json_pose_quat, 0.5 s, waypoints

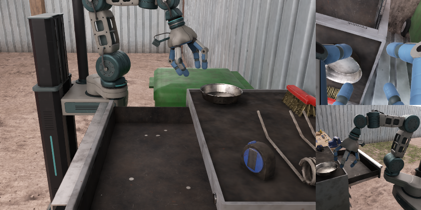R 451 -260 1058, 35 -13 -93, 52 85 7, 81, tips 0 -48 157, 52 0 158, 0 52 158, -52 0 158. Camera 316 -1369 1339, 1 93 -36, 100 -1 1
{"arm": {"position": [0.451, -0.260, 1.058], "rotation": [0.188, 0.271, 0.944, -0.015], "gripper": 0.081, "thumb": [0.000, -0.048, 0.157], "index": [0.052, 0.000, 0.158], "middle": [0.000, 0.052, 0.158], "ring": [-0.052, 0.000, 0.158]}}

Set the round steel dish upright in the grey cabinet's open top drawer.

{"arm": {"position": [0.449, -0.281, 1.047], "rotation": [0.199, 0.443, 0.874, 0.009], "gripper": 0.042, "thumb": [0.000, -0.032, 0.157], "index": [0.029, 0.000, 0.158], "middle": [0.000, 0.029, 0.158], "ring": [-0.029, 0.000, 0.158]}}
